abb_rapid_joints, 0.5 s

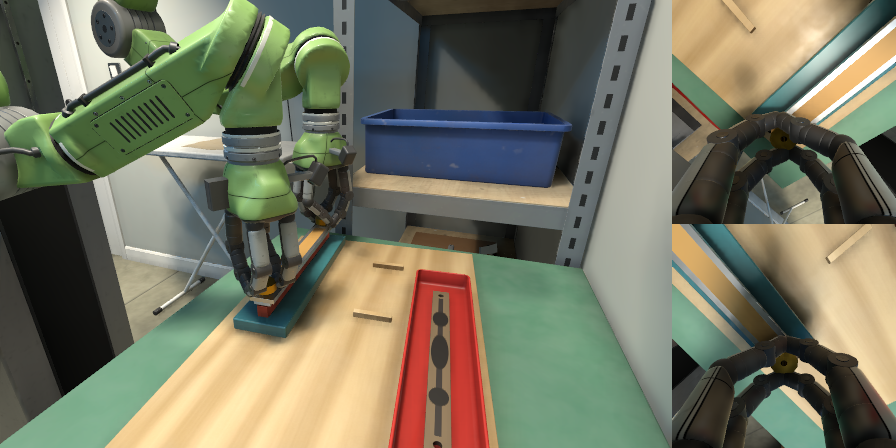R joints -7 0 11 104 114 155 163, 438 -156 70, 0 1 -100, 74 -68 -1, 0, tips 20 -2 144, 18 4 146, -18 2 144, -18 -3 144. L joints -18 -17 59 61 133 130 -167, 457 74 70, 0 0 -100, -75 -66 0, 0, tips 20 -1 143, 18 -9 148, -18 0 144, -18 8 148. Torso joints 813. Base. Camera 598 -518 297, -18 91 -37, 98 19 -1
T_ROB_R: MoveAbsJ [-6.6,-0.2,11.5,104.3,113.8,155.5,162.7], vmax, fine, tool0;
T_ROB_R: g_MoveTo 0.0;
T_ROB_R: Set_thumb [19.8,-1.7,143.9];
T_ROB_R: Set_index [18.4,4.4,145.8];
T_ROB_R: Set_middle [-18.4,2.4,144.0];
T_ROB_R: Set_ring [-18.4,-3.2,144.4];
T_ROB_L: MoveAbsJ [-18.2,-17.2,59.4,61.1,133.2,129.6,-167.2], vmax, fine, tool0;
T_ROB_L: g_MoveTo 0.0;
T_ROB_L: Set_thumb [19.6,-1.3,142.7];
T_ROB_L: Set_index [18.4,-8.7,147.6];
T_ROB_L: Set_middle [-18.4,0.0,143.6];
T_ROB_L: Set_ring [-18.4,7.7,147.8];
Set_torso [812.5];
Set_base [0.0,0.0,0.0];

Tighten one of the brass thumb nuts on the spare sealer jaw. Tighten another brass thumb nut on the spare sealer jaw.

T_ROB_R: MoveAbsJ [-6.6,-0.7,12.9,103.3,113.7,155.6,155.7], vmax, fine, tool0;
T_ROB_R: g_MoveTo 23.0;
T_ROB_R: Set_thumb [18.5,-20.3,146.6];
T_ROB_R: Set_index [18.4,20.1,146.8];
T_ROB_R: Set_middle [-18.4,20.8,146.6];
T_ROB_R: Set_ring [-18.4,-20.4,146.6];
T_ROB_L: MoveAbsJ [-18.0,-16.9,58.4,62.2,133.2,130.2,-161.0], vmax, fine, tool0;
T_ROB_L: g_MoveTo 23.5;
T_ROB_L: Set_thumb [18.3,20.6,146.7];
T_ROB_L: Set_index [18.4,-20.4,146.3];
T_ROB_L: Set_middle [-18.4,-20.1,146.5];
T_ROB_L: Set_ring [-18.4,19.5,146.4];
Set_base [0.0,-0.1,0.0];
